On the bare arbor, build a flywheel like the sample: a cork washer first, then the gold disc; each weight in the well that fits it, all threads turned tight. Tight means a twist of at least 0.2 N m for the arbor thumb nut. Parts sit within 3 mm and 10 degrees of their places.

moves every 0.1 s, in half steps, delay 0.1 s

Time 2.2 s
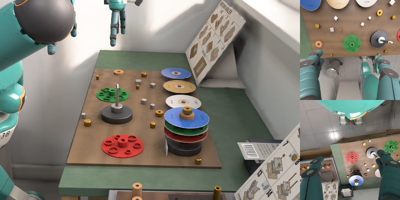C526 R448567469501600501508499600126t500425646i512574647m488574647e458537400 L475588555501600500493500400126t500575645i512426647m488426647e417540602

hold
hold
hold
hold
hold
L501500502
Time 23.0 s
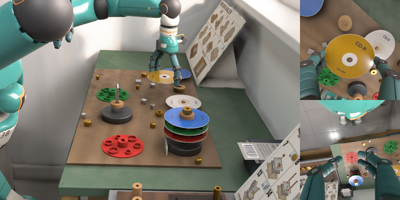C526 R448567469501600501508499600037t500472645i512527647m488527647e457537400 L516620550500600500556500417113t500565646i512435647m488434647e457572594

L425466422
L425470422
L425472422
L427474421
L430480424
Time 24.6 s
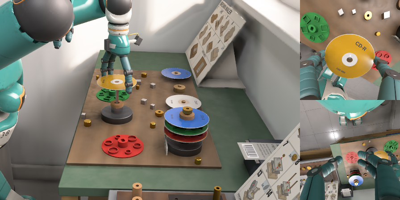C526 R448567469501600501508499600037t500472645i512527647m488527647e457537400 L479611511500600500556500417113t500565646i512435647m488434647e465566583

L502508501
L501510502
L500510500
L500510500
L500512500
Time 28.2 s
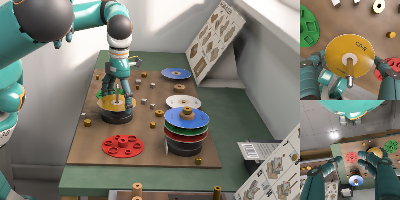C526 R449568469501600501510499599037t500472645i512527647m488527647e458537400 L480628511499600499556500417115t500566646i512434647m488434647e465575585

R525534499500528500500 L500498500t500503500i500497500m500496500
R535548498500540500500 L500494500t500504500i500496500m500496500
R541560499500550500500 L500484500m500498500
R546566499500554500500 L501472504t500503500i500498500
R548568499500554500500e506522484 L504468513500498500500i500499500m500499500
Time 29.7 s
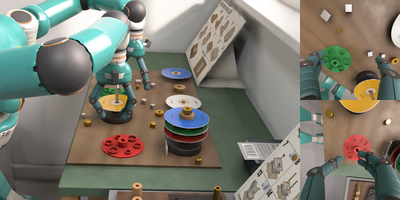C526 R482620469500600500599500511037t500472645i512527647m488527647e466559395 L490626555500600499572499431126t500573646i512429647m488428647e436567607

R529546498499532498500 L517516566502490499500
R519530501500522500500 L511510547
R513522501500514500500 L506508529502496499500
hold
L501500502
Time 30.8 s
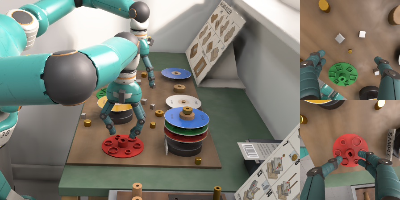C526 R487629469501600501600499492037t500472645i512527647m488527647e467563396 L493629567500600500576500435117t500568646i512434647m488433647e432566609

R498524501 Lt500494500i500511500m500511500
R500516500 Lt500495500i500512500m500511500
Lt500495500i500511500m500511500
R500504500 Lt500493500i500511500m500511500
Lt500492500i500512500m500511500
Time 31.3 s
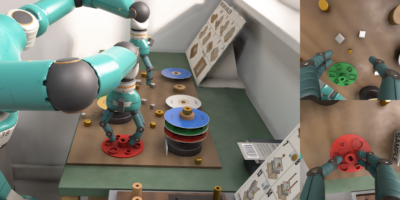C526 R487635469501600501600499492037t500472645i512527647m488527647e468566396 L493629567500600500576500435088t500556646i512452647m488450647e432566609

Lt500492500i500512500m500511500
Lt500491500i500512500m500512500
Lt500491500i500512500m500512500
Lt500491500i500512500m500512500
Lt500490500i500512500m500513500
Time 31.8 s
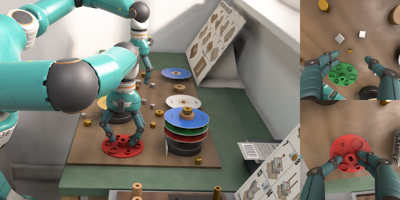C526 R487635469501600501600499492037t500472645i512527647m488527647e468567397 L493629567500600500576500435056t500542646i512470647m488468647e432566609

Lt500489500i500511500m500513500
Lt500488500i500506500m500506500
Lt500487499i500504499m500505499
Lt500487499
Lt500497499i500504499m500505499
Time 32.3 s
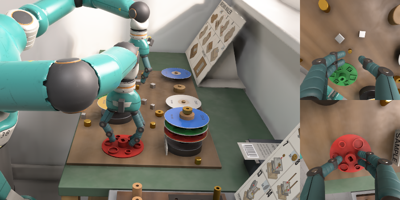C526 R487635469501600501600499492037t500472645i512527647m488527647e468566397 L493629567500600500576500435030t500528646i512481647m488481647e432566609

Lt500496498i500506499m500506499
Rt500504500i500496500m500496500 Lt500499500i500499500m500499500
Rt500512500i500488500m500488500 Lt500495499i500500499m500500499
Rt500512500i500488500m500488500 Lt500499501i500497501m500498501
Rt500502500i500498500m500498500 Lt500501500i500500501m500501500
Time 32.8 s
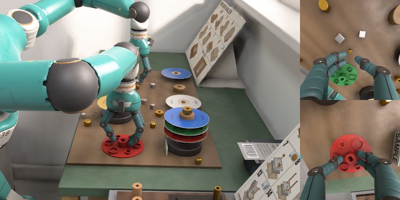C526 R487635469501600501600499492030t500476646i512523647m488523647e468566397 L493629567500600500576500435019t500520645i512484646m488484646e432566609

Rt500505498i500497498m500496498 Lt500498500i500503500m500503500
Rt500510496i500494497m500493497 Lt500498500i500500501m500499500
R500498500t500513494i500491496m500490496 Li500501500m500501500
R500484500t500512495 Lt500500501i500498501m500498501
R501468502t500512495i500490497m500489496 Li500499500
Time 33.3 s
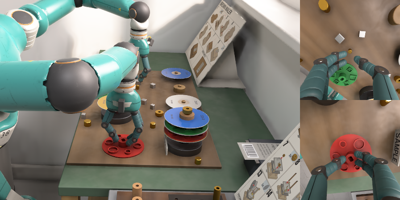C526 R487634469501600501600500492018t500482645i512518646m488519646e468566397 L493629567500600500576500435016t500518645i512484647m488484646e432566609

R497452511500502500500m500488496
R495438524500506500500t500512495i500490497 Lm500499500
R491432548498514501500t500513495
R489430570498518501500i500490497e502454566
R488430581500520500500
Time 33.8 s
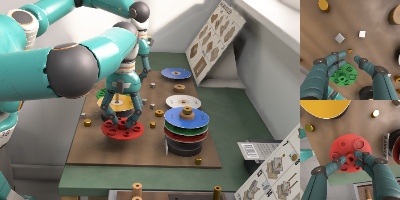C526 R486621474500600501599500487018t500482644i512517646m488518646e468560401 L493629567500600500576500435018t500519646i512483647m488483647e432566609

R486430581500522500500
R484436582500522500500 L500500500
R484444584500522500500
R484462584500522500500
R486480581500520500500
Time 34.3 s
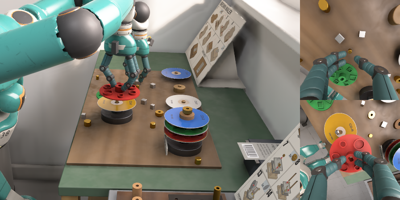C526 R482604496500600500595500468018t500482645i512517646m488518646e467550423 L493629567500600500576500435018t500519646i512483647m488483647e432566609

R488496566500516500500
R491506548500512500500
R495514526500508500500
R499520511
hold
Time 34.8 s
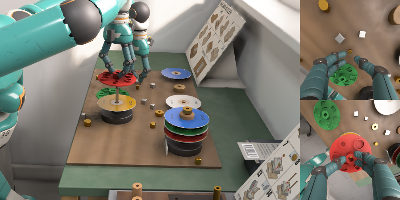C526 R479603512500600500589500455018t500482645i512517646m488518646e464550439 L493629567500600500576500435018t500519646i512483647m488483647e432566609

R501506498502500499500
hold
R500500500
hold
hold
R500500500499496498500
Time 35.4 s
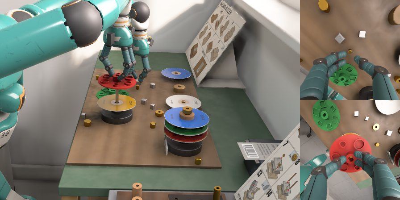C526 R479605512500600501589500455018t500482645i512517646m488518646e465550438 L493629567500600500576500435018t500519646i512483647m488483647e432566609

R500502500498490494500
R498506501498488494500e497492503
R498510501
R500512500
R502512499
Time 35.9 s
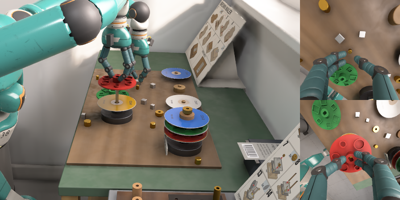C526 R479606512503600500592497460018t500482645i512517646m488518646e464550439 L493629567500600500576500435018t500519646i512483647m488483647e432566609

R500512500
R500512500
R500510500
R500510500
R500512500
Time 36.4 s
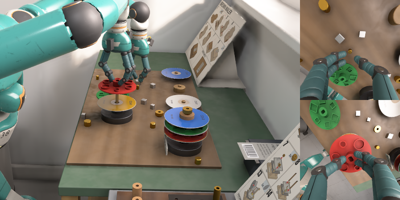C526 R479609512503600500592497460018t500482645i512517646m488518646e465551438 L493629567500600500576500435018t500519646i512483647m488483647e432566609

R500512500
R500512500
R498512501
R498512501
R500510500
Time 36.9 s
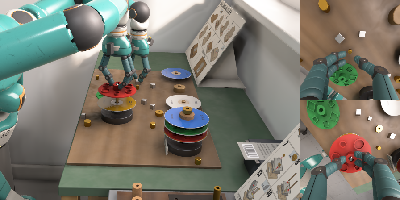C526 R479613512503600500592497460018t500482644i512517646m488518646e466553438 L493629567500600500576500435018t500519646i512483647m488483647e432566609

R500510500
R500512500
R500512500
R500510500
R500510500
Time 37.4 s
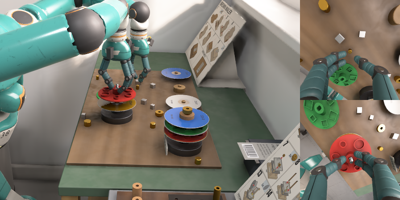C526 R479616512503600500592497460018t500482644i512517646m488518646e466554438 L493629567500600500576500435018t500519646i512483647m488483647e432566609

R500512500
R500512500
R500512500
R500512500
R500512500
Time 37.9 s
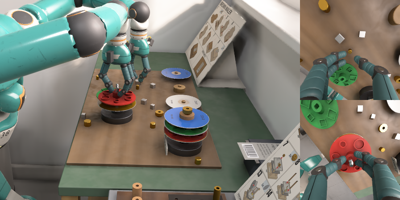C526 R479618512503600500592497460018t500482644i512517646m488518646e467556438 L493629567500600500576500435018t500519646i512483647m488483647e432566609

R500512500
R500510500
R500510500
R500508500
hold
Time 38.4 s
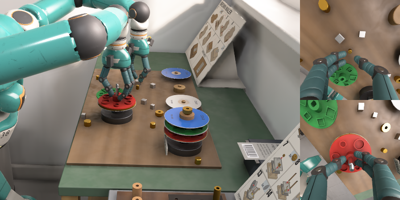C526 R479622512503600500592497460018t500482645i512517646m488518646e467557438 L493629567500600500576500435018t500519646i512483647m488483647e432566609

hold
hold
R500500500t500506498i500495498m500494498 L500510500
Rt500501500i500499500m500499500 L500520500
R500502500t500499500i500502500m500502500 L500532500498500501500
Rt500498500i500503500m500503500 L500536500
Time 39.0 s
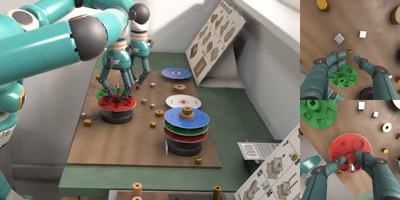C526 R479622512503600500592497460020t500481645i512518646m488519646e467557438 L493632567500600500576500435018t500519646i512483647m488483647e432567610

R500500500t500497500i500504500m500504500 L501530502
R500496500 L500518500
R500482500t500498500m500501500 L500508500
R500470500t500498500i500502500m500501500
R500462500t500498500
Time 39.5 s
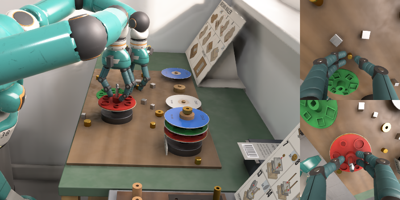C526 R479620512503600500592497460027t500478645i512522646m488523646e467556438 L493637567500600499576499435018t500519646i512483647m488483647e432568610

R500462500t500498500
R500476500
R500492500
hold
hold
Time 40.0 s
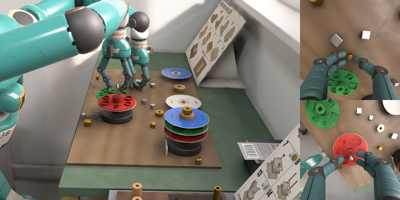C526 R479614512503600500592497460030t500476645i512523646m488523646e466553438 L493637567500600499576499435018t500519646i512483647m488483647e432568610

Lt500495500i500504500m500505500
Lt500494500i500505500
Lt500494500i500505500m500505500
Lt500494500i500505500m500506500
Lt500494500i500505500m500505500
Lt500499500i500501500m500506500
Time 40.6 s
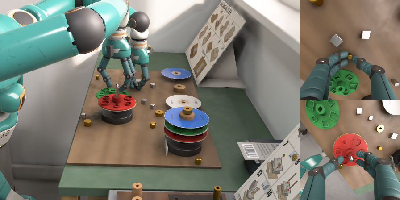C526 R479614512503600500592497460030t500476645i512523646m488523646e466553438 L493637567500600499576499435006t500512646i512488647m488489647e432568610

Lm500506499
Lt500495498i500505498m500502499
R500498500 L500500500t500493498m500501499
R500486500 L500488500
R503470497500502500500 L499472498t500495498i500506498
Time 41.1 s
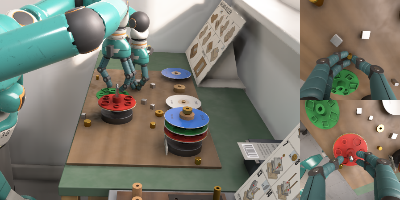C526 R479613512503600500592497460030t500476645i512523646m488523646e466553438 L493637567500600499576500435002t500510646i512488647m488494646e432568610

R515462485500506500500 L495456491t500496498
R529464471500512500500 L491450477502500501500
R547474453501520502500 L486450450
R565484436501528502500e506492455 L478458425502500501500
R575492427501532502500 L473460412502500501500e543498477
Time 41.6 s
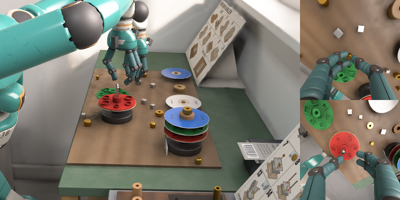C526 R485605506503600500588498452030t500476645i512523646m488523646e466550434 L491626561500600500576500435001t500509646i512487648m488494646e434566609

R576494424501534502500 L472458408502500501500
R572498425501534502500 L471462404505500503500
R571500430500532500500 L470466403
R561502439500526500500 L472472408502500501500
R548502451500522500500 L474476418502500501500
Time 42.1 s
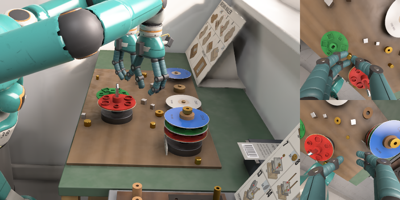C526 R504604486501600500569500428030t500476645i512523646m488523646e467551421 L483616536499600504576504435001t500509646i512488648m488494646e449567599

R534502467500516500500 L479486433e548494451
R521502479500508500500 L484498451501500502500
R510500491500504500500 L490520472
R503498497 L496538487
L499538496
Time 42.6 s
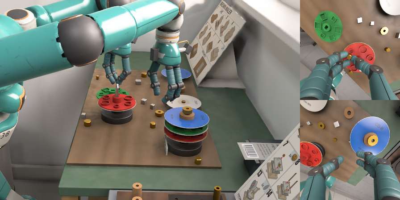C526 R513604477500600501560500420030t500476645i512523646m488523646e468553418 L478615520498600505576505435001t500509646i512488648m488494646e461568589

L499528498
L500514500
hold
hold
Rt500503500i500496500m500496500 L500504500
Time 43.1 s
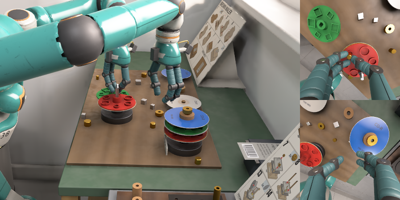C526 R513604478500600501560500420030t500476645i512523646m488523646e468553418 L478620520497600505576505435001t500509646i512488648m488494646e461570589

Rt500502500i500499500m500498500 L501506498502500499500
Rt500503499i500498499m500497499 L501506498
Rt500500501i500499500m500499500 L500506500
Rt500503500i500497500m500497500 L500506500
Rt500501501i500499501m500499501 L500506500
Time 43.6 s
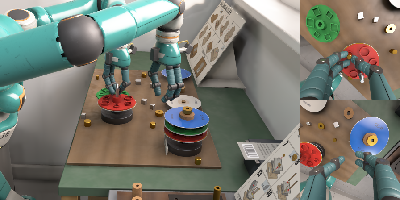C526 R513604478500600501560500420025t500478645i512521646m488520646e468553418 L478622520498600506576506435001t500509646i512488648m488494646e461571588

Rt500502499i500499500m500498500 L500506500
Rt500500501m500501500 L500506500
Rt500499500
Rt500499500m500501500
hold
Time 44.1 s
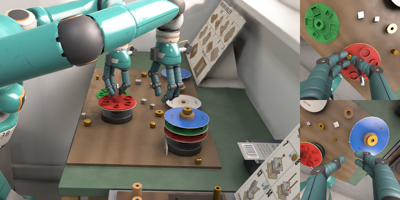C526 R513604478500600501560500420023t500479645i512519646m488520646e468553418 L478623520498600506576506435001t500509646i512487648m488494646e462571588

hold
Lt500498499i500505498
Lt500499500i500502500
Lt500501500i500499500m500499500
Lt500502500i500498500m500497500
Lt500503500i500496500m500496500
L500496500t500504500i500496500m500495500
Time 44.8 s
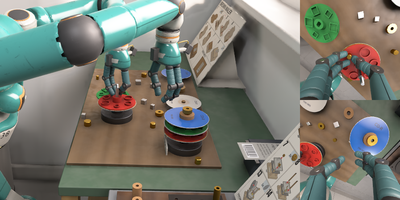C526 R513604478500600501560500420023t500479645i512519646m488520646e468553418 L478623520498600506576506435005t500511646i512486648m488493646e462571588

L500484500t500505499i500497499m500493500
R501502502 L500468500i500500499m500494501
R496508509 L501450502t500502500
R492520521 L498442507
R486534539 L493456519
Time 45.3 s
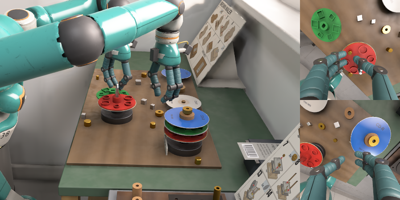C526 R512605479500600501560500420023t500479645i512519646m488520646e468553418 L478615520498600506576506435015t500516645i512483647m488486646e461569588

R482548555 L485480535i500501500
R482560559 L476500563
R481566557e504526543 L468514584498500499500e411482573
R485564544 L463520596
R491556527 L460520601498500499500
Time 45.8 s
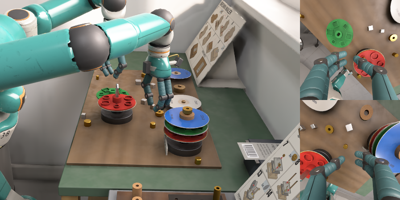C526 R508620493500600500560500420023t500479645i512519646m488520646e469559428 L473613535499600505576504435014t500516646i512484647m488485647e449565599

R496542514500500500500 L460522601
R496526507 L462524600498500501500
R499512502 L462528600496500501500
L462534598496500499500
L463536596e380466495
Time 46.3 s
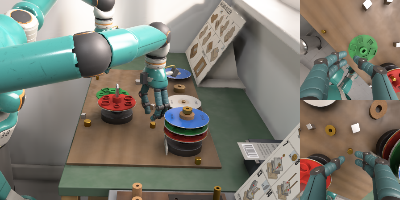C526 R507628496500600500560500420023t500479645i512519646m488520646e470564431 L462620562499600502576502435014t500516646i512484647m488485647e413556612

L466536593498500499500e401476489
L471530581
L475524565
L484518544500500500500
R500500500 L491510527
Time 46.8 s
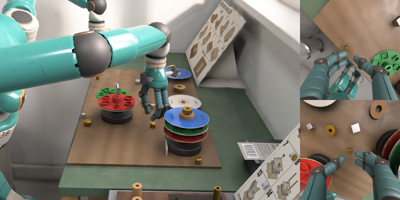C526 R507628496500600500560500420023t500479645i512519646m488520646e470564431 L454628584500600500576500435014t500516646i512484647m488485647e388549610

L496504514
hold
L500500500
hold
R500502500
R500510500
R500520500499500498500
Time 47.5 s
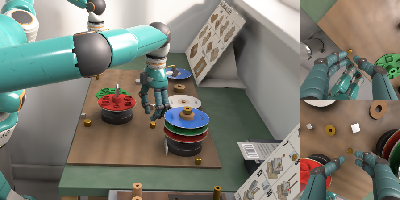C526 R507628496500600500560500420023t500479645i512519646m488520646e470564431 L453629586500600500576500435014t500516646i512484647m488485647e386548609

R500530500
R500536500
R500530500
R500520500
hold
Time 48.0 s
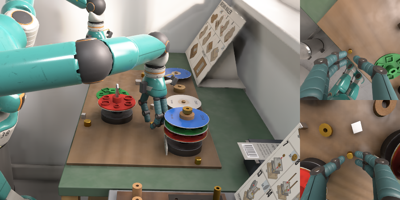C526 R507636496501600500560499420023t500479645i512519646m488520646e471568431 L453629586500600500576500435014t500516646i512484647m488485647e386548609

hold
hold
R500500500t500504500i500496500m500495500
hold
Rt500504500m500495500
Rt500504500i500496500m500495500
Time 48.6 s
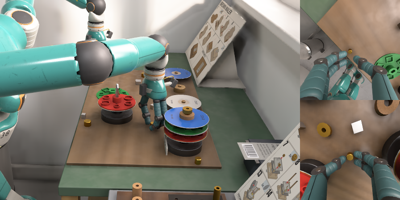C526 R507637496501600500560499420016t500483645i512516646m488516647e471568431 L453629586500600500576500435014t500516646i512484647m488485647e386548609

Rt500504500i500496500
Rt500501500i500500501m500499500
Rt500503499i500498499m500498499
Ri500497499m500498499
R500494500t500505499i500496499m500496499
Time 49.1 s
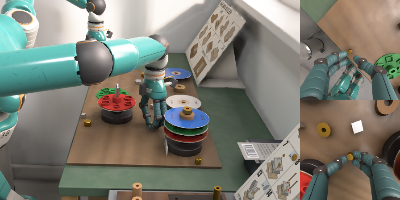C526 R507637496501600500560499420011t500485645i512514647m488512646e471568431 L453629586500600500576500435014t500516646i512484647m488485647e386548609

R500480500t500504499i500496499
R496464501500502500500
R491450505498506501500i500494498
R475444513498518499500t500503499
R455442525497534497500
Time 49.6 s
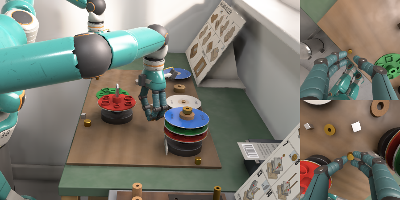C526 R504627497501600499555499416008t500486645i512514647m488509645e470562431 L454629586500600500576500435014t500516646i512484647m488485647e386548609

R442448531497544497500
R438452532497546497500
R444462531497542497500
R453472526499536498500e485466519
R468492518500526500500
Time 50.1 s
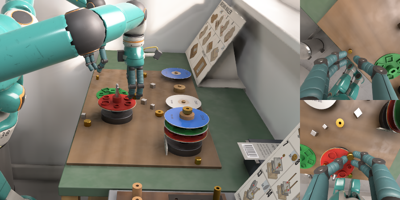C526 R491616505504600496522496403008t500486645i512514647m488509645e467553435 L453629586500600500576500435014t500516646i512484647m488485647e386548609

R482512509500516500500
R491526505
R496526501500502500500
R500516500
R500506500
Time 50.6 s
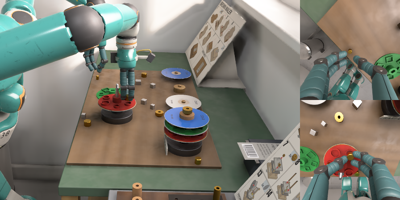C526 R487620507504600496512496401008t500486645i512514647m488509645e466552437 L453629586500600500576500435014t500516646i512484647m488485647e386548609

R500502500
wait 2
R501504502
R499506502
R499506502
R500504500
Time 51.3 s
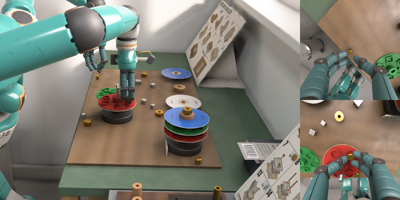C526 R487621507503600496512496401008t500486645i512514647m488509645e466553438 L453629586500600500576500435014t500516646i512484647m488485647e386548609

R500506500
R500506500
R500506500
R500506500
hold
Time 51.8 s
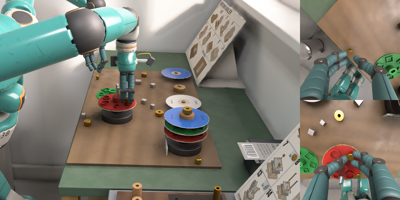C526 R487622507504600496512496401008t500486645i512514647m488509645e466554438 L453629586500600500576500435014t500516646i512484647m488485647e386548609

hold
hold
Rt500502500i500497499 L500510500t500502500i500499500m500498500
Rt500499500i500499500 L500522500499500498500
Rt500499500i500502500m500502500 L500532500m500498500
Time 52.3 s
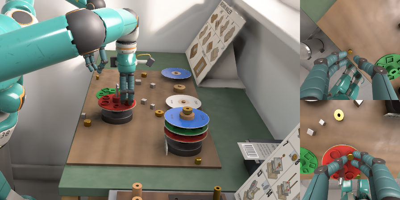C526 R487623507504600496512496401008t500486645i512514647m488509645e466554438 L454630586500600500576500435016t500517646i512484647m488485647e386548609

Rt500497500i500503500m500503500 L500534500
Rt500497500i500504500m500505500 L500528500
R500496500 L500518500
R500484500t500498500i500501500m500505501 L500510500
R500470500m500504501
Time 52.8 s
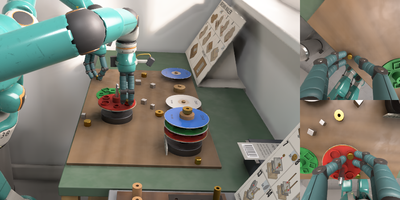C526 R487621507504600496512496401017t500482646i512518647m488514646e466554438 L454637586501600500576499435018t500518646i512484647m488483647e389548610

R499462498t500499500m500504501
R500462500
R500476500
R500492500
hold
